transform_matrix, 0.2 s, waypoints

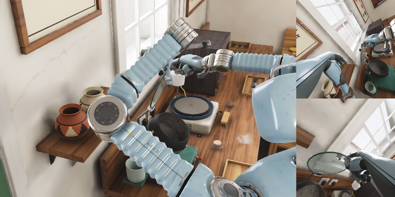R 739 -110 489, 26 6 -96, 93 25 27, 0, tips 34 119 86, 32 168 126, 6 63 69, -9 58 63, -22 58 57. L 532 90 630, 0 0 -100, -100 0 0, 108, tips 16 -23 126, 25 -155 127, 6 -155 127, -11 -156 122, -28 -156 103. Camera -359 528 1091, 80 -36 -49, -41 -91 -1
right matrix: -0.255 0.932 0.259 0.739 0.967 0.247 0.064 -0.110 -0.004 0.266 -0.964 0.489; gripper: 0.000; thumb: 0.034 0.119 0.086; index: 0.032 0.168 0.126; middle: 0.006 0.063 0.069; ring: -0.009 0.058 0.063; little: -0.022 0.058 0.057
left matrix: -0.001 -1.000 -0.001 0.532 -1.000 0.001 -0.001 0.090 0.001 0.001 -1.000 0.630; gripper: 0.108; thumb: 0.016 -0.023 0.126; index: 0.025 -0.155 0.127; middle: 0.006 -0.155 0.127; ring: -0.011 -0.156 0.122; little: -0.028 -0.156 0.103

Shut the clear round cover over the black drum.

right matrix: -0.258 0.934 0.246 0.676 0.966 0.247 0.074 -0.173 0.008 0.257 -0.966 0.437; thumb: 0.034 0.119 0.085; index: 0.032 0.166 0.127; little: -0.021 0.058 0.056
left matrix: -0.001 -1.000 -0.001 0.532 -1.000 0.001 0.000 0.091 0.000 0.001 -1.000 0.630
